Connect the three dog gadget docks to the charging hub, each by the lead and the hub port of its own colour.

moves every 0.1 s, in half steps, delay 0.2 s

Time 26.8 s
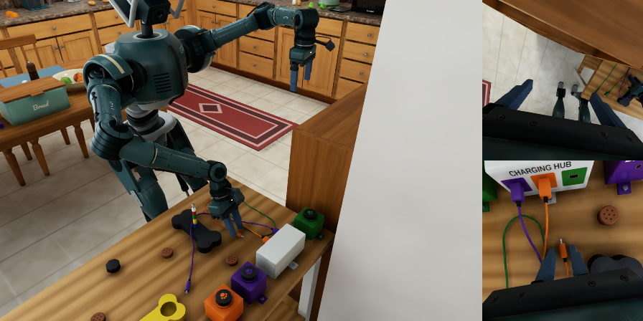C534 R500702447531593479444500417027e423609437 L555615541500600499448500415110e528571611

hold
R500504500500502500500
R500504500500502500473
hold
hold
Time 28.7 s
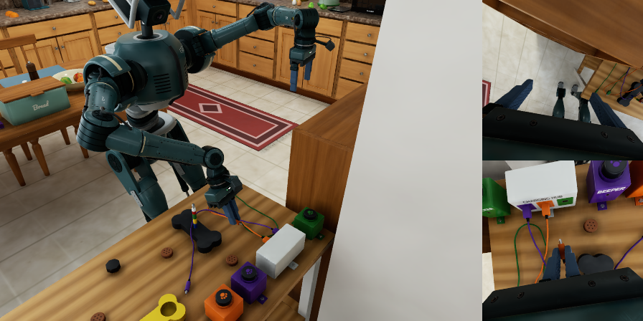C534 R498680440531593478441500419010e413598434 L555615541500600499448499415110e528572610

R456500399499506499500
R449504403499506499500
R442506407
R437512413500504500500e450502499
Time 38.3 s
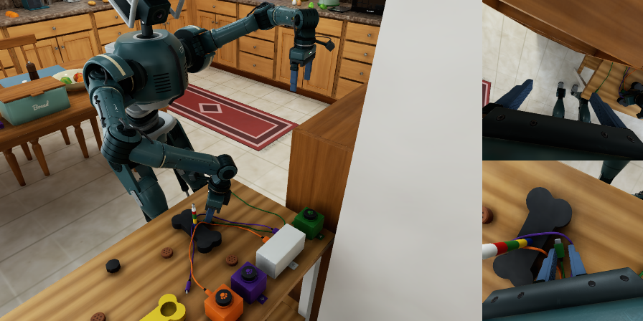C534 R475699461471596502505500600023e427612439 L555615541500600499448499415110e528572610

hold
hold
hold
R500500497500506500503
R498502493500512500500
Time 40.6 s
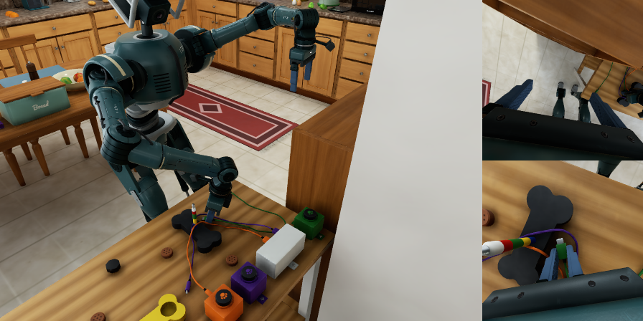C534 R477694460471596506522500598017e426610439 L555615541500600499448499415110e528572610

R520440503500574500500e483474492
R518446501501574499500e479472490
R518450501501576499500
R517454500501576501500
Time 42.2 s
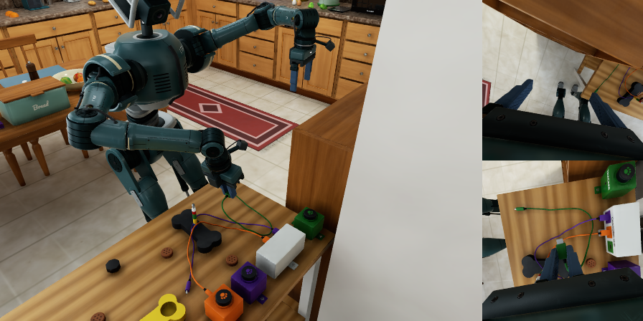C534 R497665448522596520567500426017e411599434 L555615541500600499448499415110e528572610

R522524463500576500500
R519530463500576500500
R517536466500576500500
R517540469500576500500
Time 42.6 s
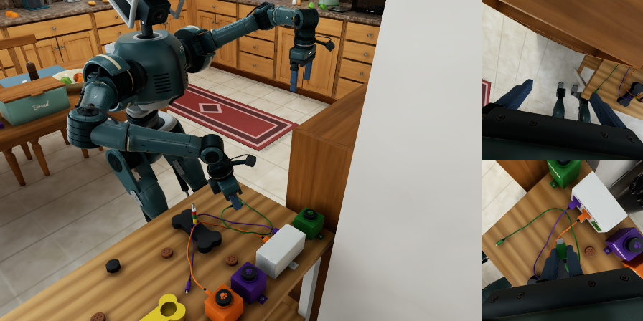C534 R501671440529596505517500401017e413598434 L555615541500600499448499415110e528572610

R512548473500576500500
R511552477500576500500
R510558481500572500500
R511560483499564499500
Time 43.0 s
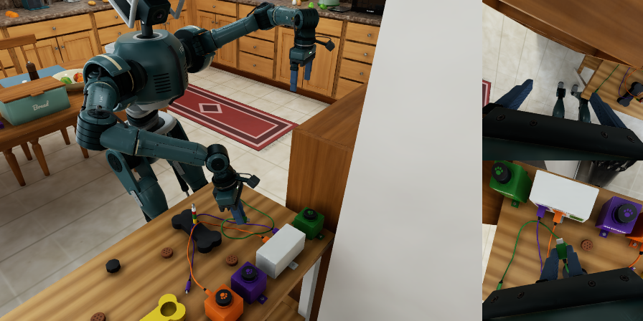C534 R504679434527596491469500405017e419601435 L555615541500600499448500415110e528572610

R514558483499542499500e538524515
R520552480500522500500e534524517
R522534480e530518515
R520518483
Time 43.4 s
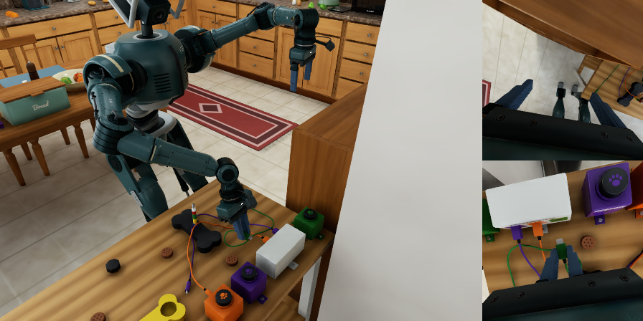C534 R507692430522596481435500424017e428606439 L555615541500600499448500415110e528571610

R514506488
R506502494
hold
R501498499
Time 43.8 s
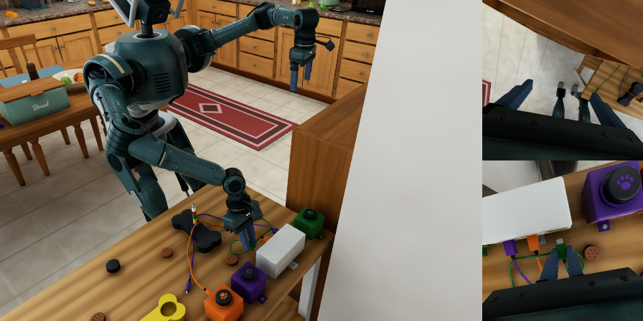C534 R510695427522596481435500424017e431608440 L555615541500600499448500415110e528571611

hold
R500500500500502500500
R500500500
hold
hold
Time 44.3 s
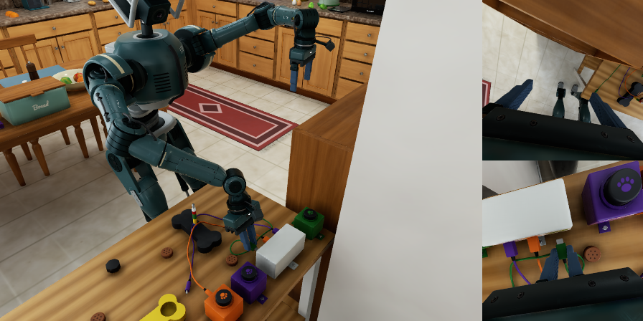C534 R510695427522596481434500425017e431608441 L555615541500600499448499415110e528571611

R504500499
R510500496
R510500493
R510500490
R510500490
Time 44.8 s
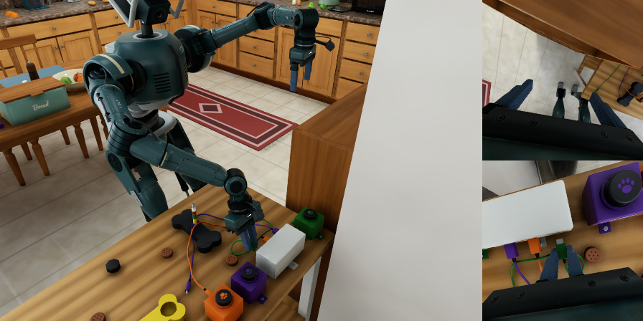C534 R512695427522596481434500425017e432609441 L555615541500600499448499415110e528571611

R513500490
R517500486
R522498480
R524498478
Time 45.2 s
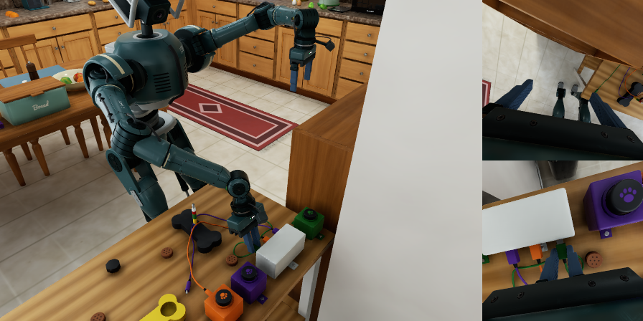C534 R513695425520596481434499425017e435610443 L555615541500600499448499415110e528571611

R522500480497500494500
hold
hold
hold
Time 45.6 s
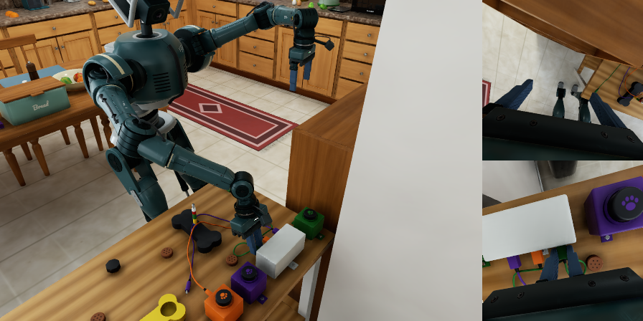C534 R515695424520596482434500425017e436611444 L554614541500600499448499415110e528571611

R518498484
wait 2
R511500489
R504500496
R501500499
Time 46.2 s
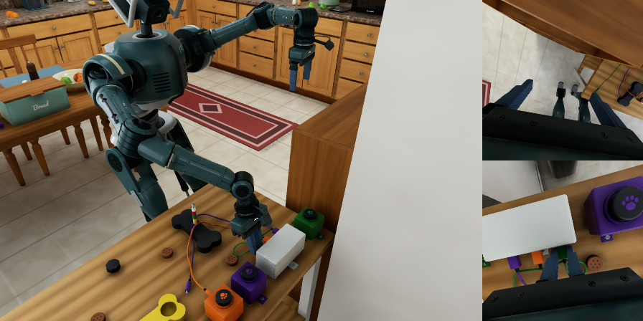C534 R515695424520596482434500425017e436611444 L555615541500600499448499415110e528571611

R500498500499500496515
hold
R501498501500500500500
hold
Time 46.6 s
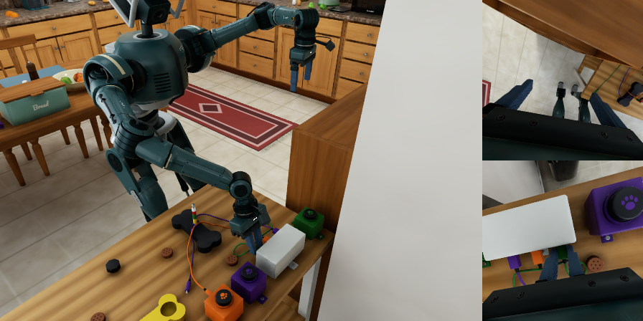C534 R515695424522596481434500425027e435610443 L555615541500600499448499415110e528571611

R499498501
R496488501
R489474500500502500500
R472456495499510499500
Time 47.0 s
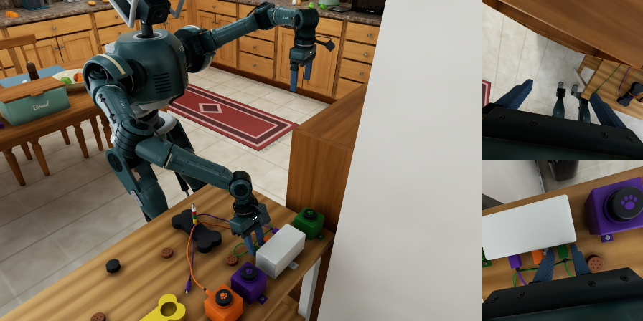C534 R514693424522596481434500425032e434610442 L555615541500600499448499415110e528571611

R453444485497518497495
R433448471497530497500
R419464457496542496500
R414482450496550496500
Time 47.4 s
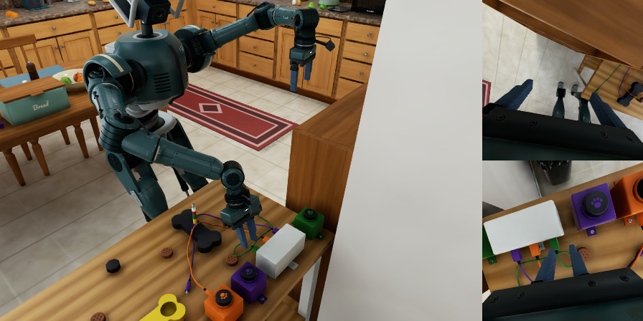C534 R505684421521595476425500434027e424602437 L555615541500600499448499415110e528571611

R416492449494552497500
R417498447493554499500e453488491
R417504447493554499500
R419510449493550499500
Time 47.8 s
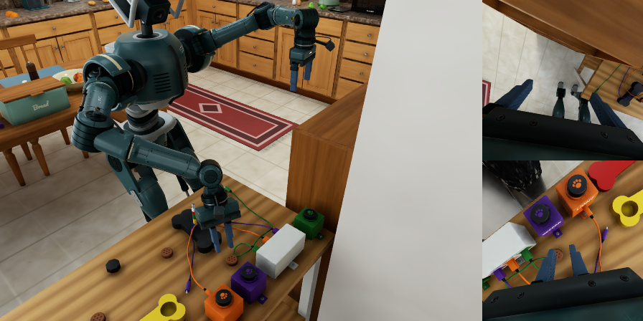C534 R485681409511593464404500471027e412600434 L555615541500600499448499415110e528572610

R420518450493546499500
R429526456494538500500
R441530463496528501500
R460530475497516500500
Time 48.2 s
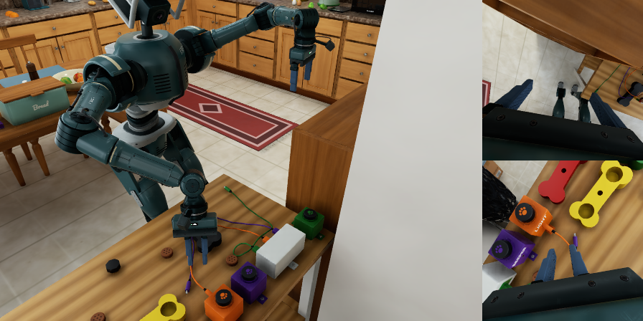C534 R471684400500591459400500499027e404601433 L555615541500600499448499415110e528572610

R476528485499508499500
R489518492
R494510497
hold
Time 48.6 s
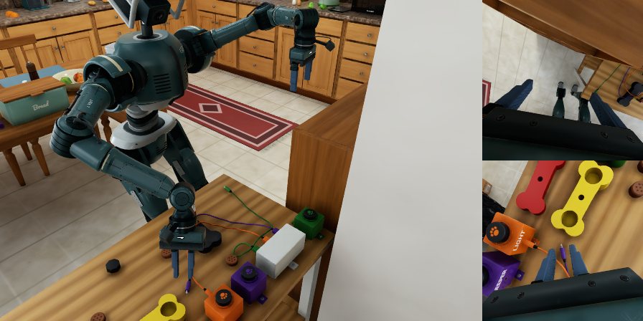C534 R465690396497591458400500507027e402603432 L555615541500600499448499415110e528572610

hold
hold
R503512500
R503524500
R506538506
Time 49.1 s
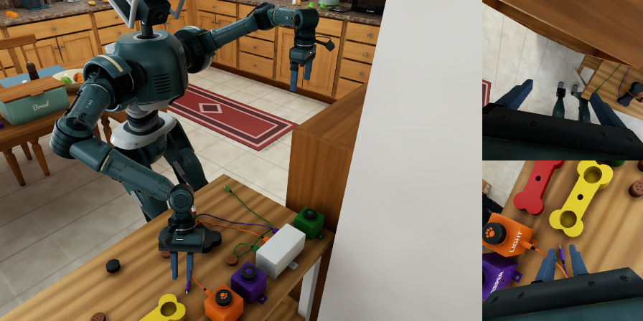C534 R465691396497591458400500507027e402604432 L555615541500600499448499415110e528572610

R509546508e527514504
R510546510
R509538508
R504524507
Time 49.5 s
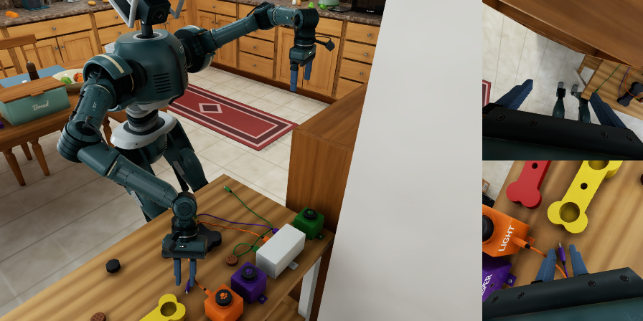C534 R466700397497591458400500507027e407607433 L555614541500600499448499415110e528571611

R503510503
hold
R501508501
R501508501501498501473
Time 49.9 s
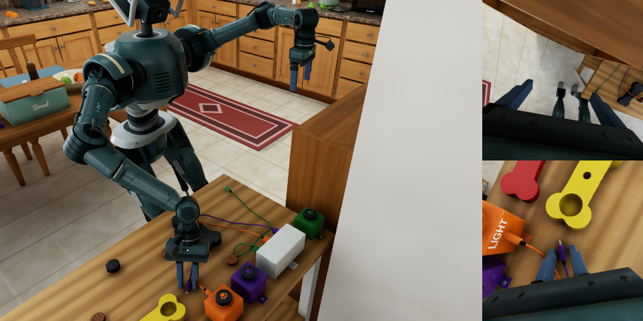C534 R467702398497590457400500507027e408608433 L555615541500600499448499415110e528571611

hold
R501508501501500499500
hold
hold
hold
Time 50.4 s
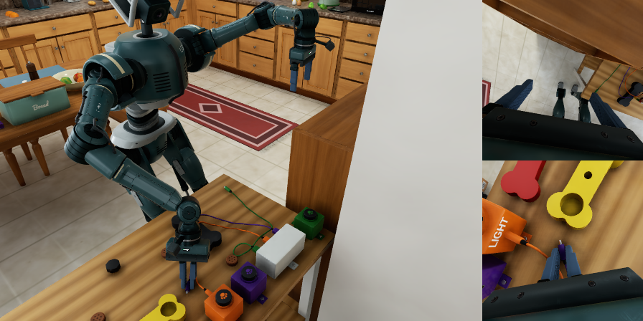C534 R467702398497590457400500507011e409609434 L555615541500600499448499415110e528571611

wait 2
R500496500
R501480501500496500500
R506452503500484500500
R510432507500472500500
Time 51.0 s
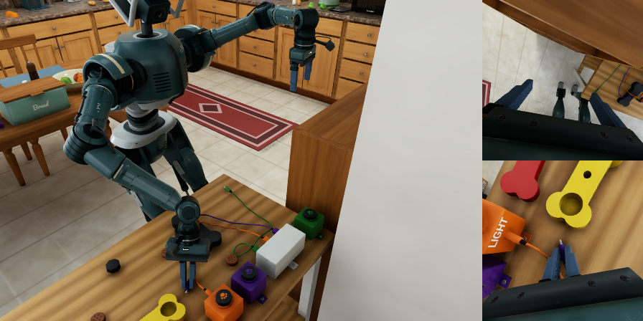C534 R467700398498591458400500505011e408608433 L555615540500600499448500415110e528571611

R521430515500458500500
R533438524500448500500
R543454533500444500500e484476499 Le499500499
R550472540500444500500e500484500
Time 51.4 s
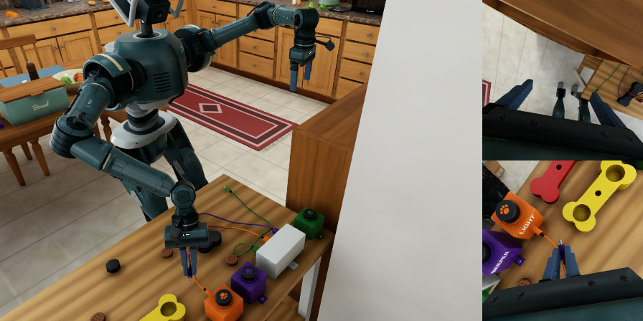C534 R472686402512591459404500473011e400602432 L555615541500600499448499415110e528571611

R556490543500444500500e513490501
R559504543500444500500e521498501
R554524536500450500500
R548542525500458500500
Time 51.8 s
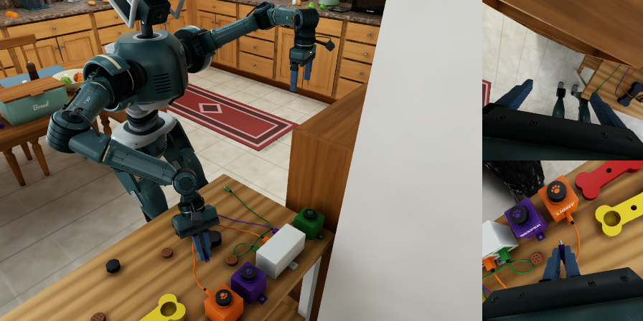C534 R483684410525591466420500441011e402599432 L555615541500600499448500415110e528572610

R541548504500474500500
R535542487500488500500
R527528481
R520514483
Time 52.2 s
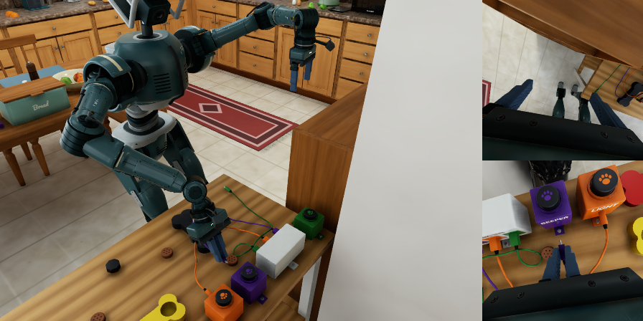C534 R492694411531591472434500425011e410604433 L555615541500600499448500415110e528571610

R513504487
R507500493
hold
R500500500
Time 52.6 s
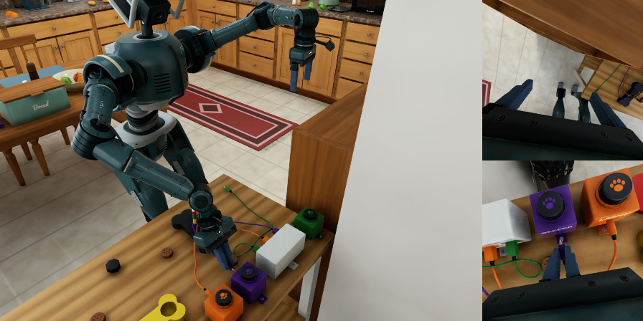C534 R495695409531591472434500425011e414605434 L555615541500600499448499415110e528571610

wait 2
R504500496
R508500491
R511500491
R511500491
R511500491
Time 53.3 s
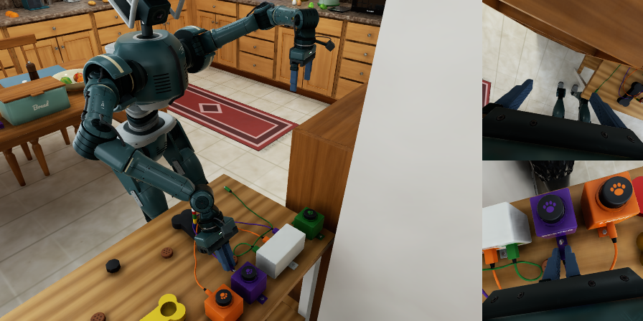C534 R496695408531591472434500425011e415606435 L555615541500600499448500415110e528571610

R511500489
R518500484
R522500480
R520500480499500499500
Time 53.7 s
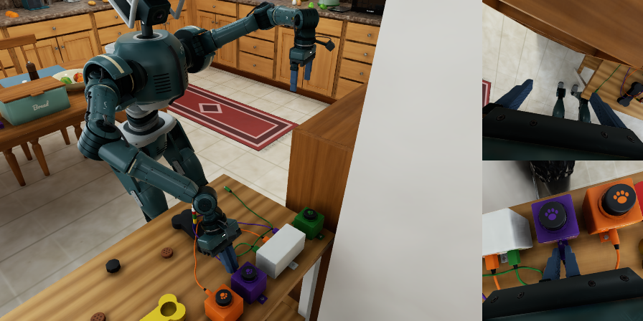C534 R498695406531591472434500425011e418607435 L555615541500600499448499415110e528571610

R515500484
hold
hold
R508500491
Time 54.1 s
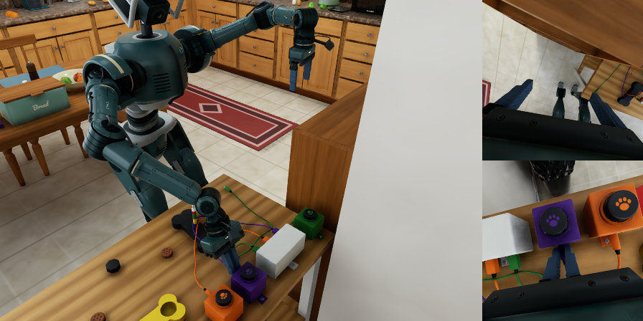C534 R499695405530592473434500425011e419608436 L554614541500600499448499415110e527571610

R503500497
R500500500
R500500500499500499516
hold
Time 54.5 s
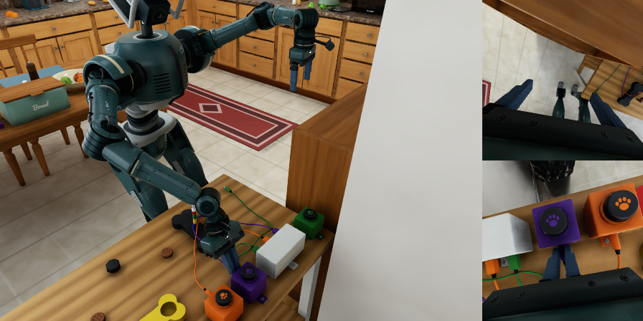C534 R499695405531591473434500425011e418607435 L555615541500600499448500415110e528571610

R500500500
hold
R497498500
R497486503
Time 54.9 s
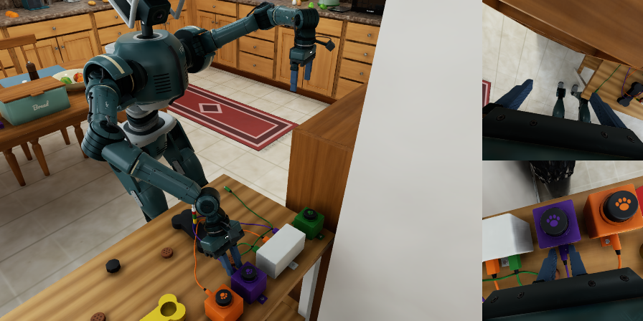C534 R499695405531591472434500425027e418607435 L555615541500600499448499415110e528571610

R496472510500496500500
R496452527499484499500e472466492
R498440545497470497500
R502444566499452496500
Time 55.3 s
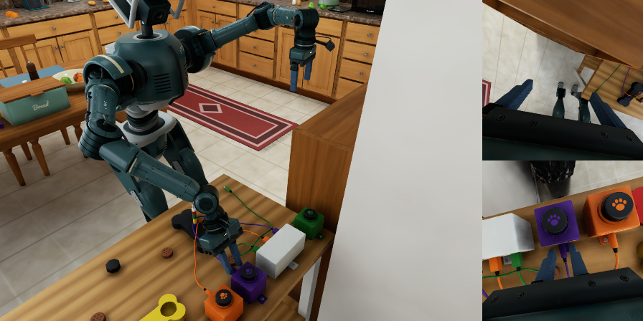C534 R499691407532591473436500423027e415604434 L555615541500600499448499415110e528571610

R510458582499438496500
R514472586499432496500
R515484585500428494500
R515492585500426494500
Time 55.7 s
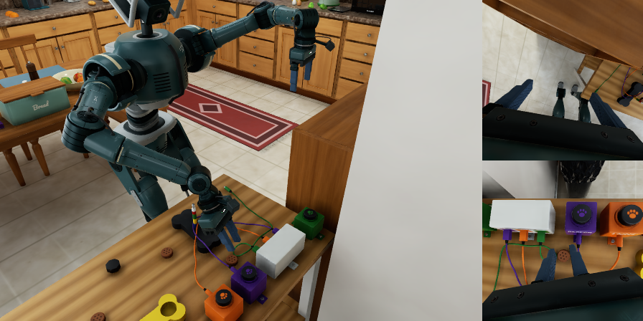C534 R500680421543589485468500405027e407599433 L555615541500600499448499415110e528571611

R511496580498424493500
R507498579501424493500
R504498576503422494500
R502500575503422494500
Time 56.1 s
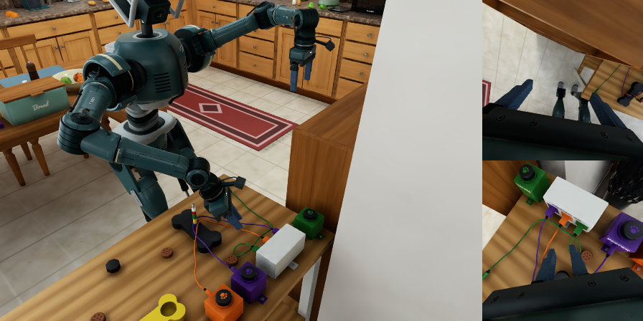C534 R502678439548587510521500402027e406603433 L555615541500600499448499415110e528571611

R500500575503422494500
R495500574503422494500e535516507
R493502574506422494500
R490502574506422497500
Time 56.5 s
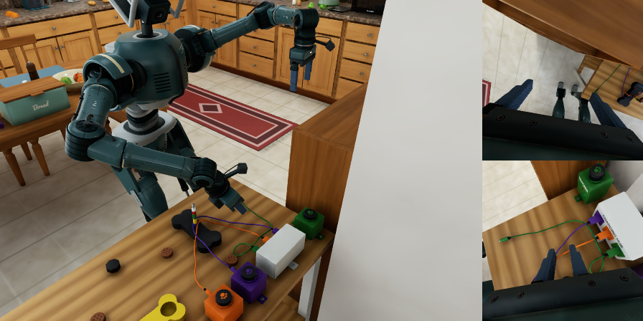C534 R502678454538585537570500428027e411607434 L555615541500600499448500415110e528571611

R487504571506424497500
R485504572506424497500
R481506574506424500500
R481508574506424500500
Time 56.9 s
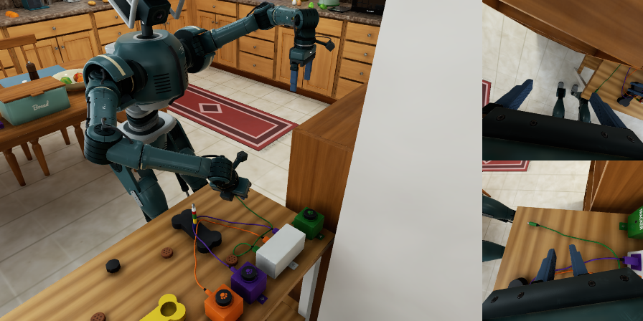C534 R500679472510581557599500483027e422612437 L555615541500600499448500415110e528571610

R480512575507426501500e573510537
R481516577506430503500
R484522577504436501500
R485532570503446503500
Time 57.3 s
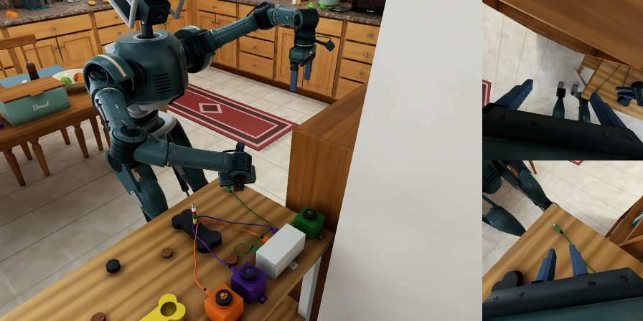C534 R496680486481579559595500531027e437614445 L555615541500600499448500415110e528571610

R488536558503458503500
R492534540501474501500
R496530524500486500500
R497520511
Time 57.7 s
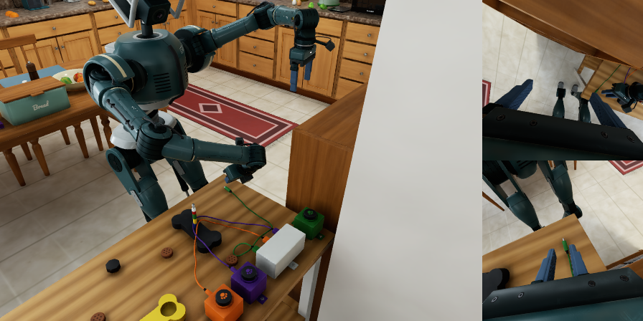C534 R493687500460577550578500563027e448619454 L555615541500600499448500415110e528571610

R500510506
R500504500
hold
hold
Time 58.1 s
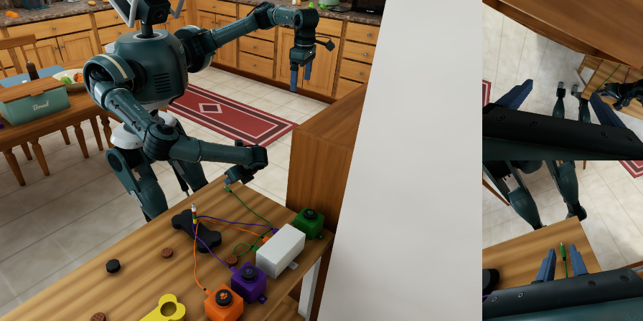C534 R493690502458577548575500566027e449621455 L555615541500600499448500415110e528571610

hold
R496508501
R490518504
R486534506500498500500
R489544506
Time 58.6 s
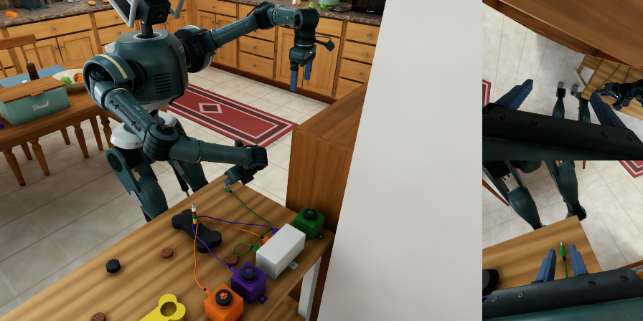C534 R492692502458577548576500565027e448622455 L555615541500600499448499415110e528571610

R494544503500498500500
R499536501
R500522500
R500512500
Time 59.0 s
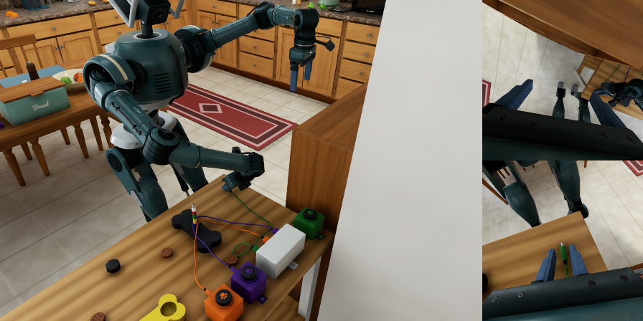C534 R490701503457577548575500567027e448626457 L555615541500600499448500415110e528571610

hold
R500506500500500500473
hold
hold
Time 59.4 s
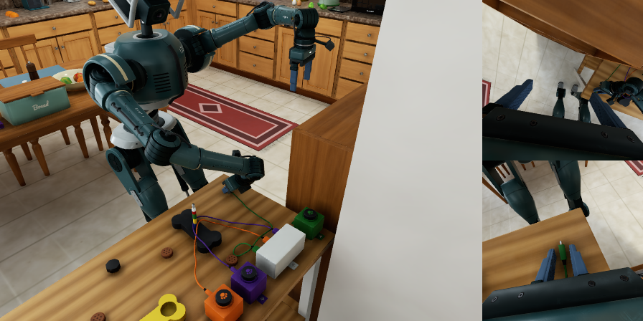C534 R490701503457576548575500567027e449627458 L555615541500600499448499415110e528571610

hold
hold
hold
hold
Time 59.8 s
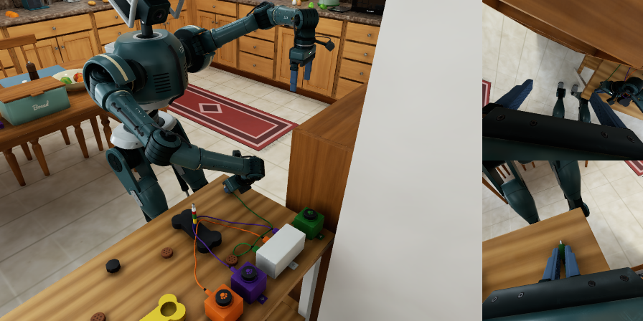C534 R490701503457576548575500567010e449627458 L555615541500600499448499415110e528571610

hold
R496494504
R493480510499504499500
R492450520499514499500
R490426527500526500500e471458458
R491412530503538500500e457452450
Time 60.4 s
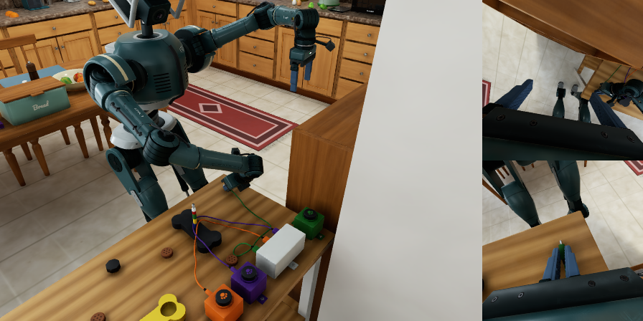C534 R489697505459577549577500563010e446624455 L555615541500600499448499415110e528571611

R492406534503546500500e453450451
R496404535501552501500
R500406534501556501500
R507408530501560501500
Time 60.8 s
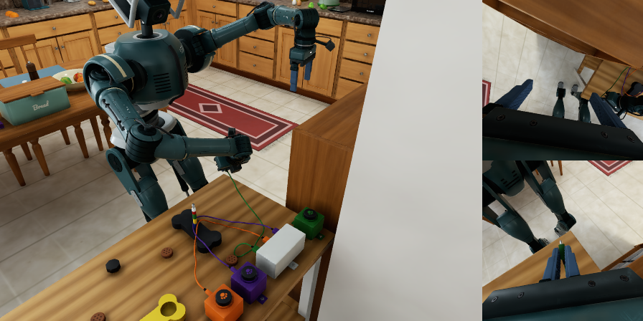C534 R488678512477577560593500536010e437614445 L555615541500600499448499415110e528571610

R512410528500564500500
R519414527501564499500
R526418522503566500500
R538424509501566501500e484432496
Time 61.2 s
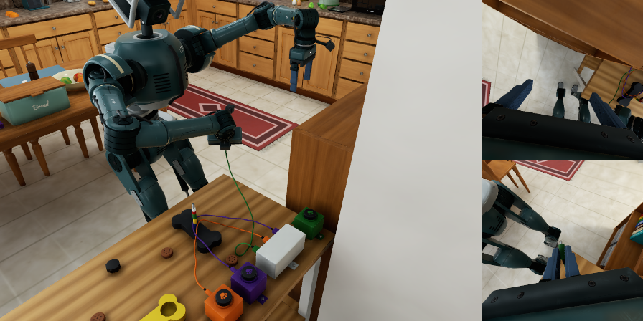C534 R491656519510577563599499486010e428603439 L555615541500600499448499415110e528571610

R551436494501568501500e490426502
R560462469500568500500
R563490450500568500500
R560514438501568499500
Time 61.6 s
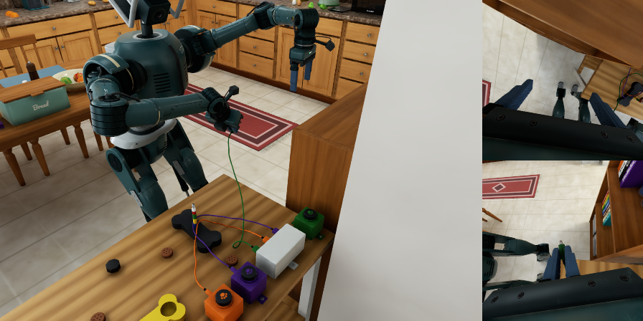C534 R502645515538577551581500441010e425589439 L555615541500600499448499415110e528571610

R554528433501570499500
R549536433501570501500
R547542431501570501500
R544546431500568500500
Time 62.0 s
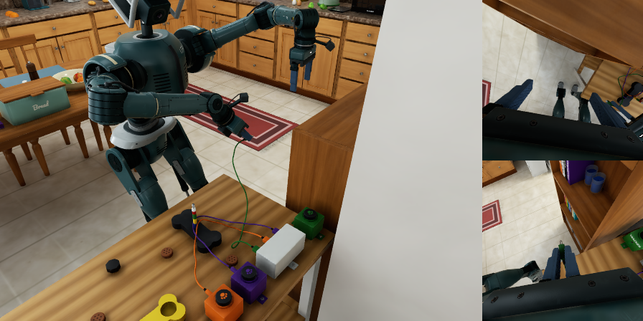C534 R512650503556577531548500412010e426585440 L555615541500600499448500415110e528571610

R544548431499568499500
R546550433500568500500
R546554436501566499500e547546521
R543562439500564500500e551546525
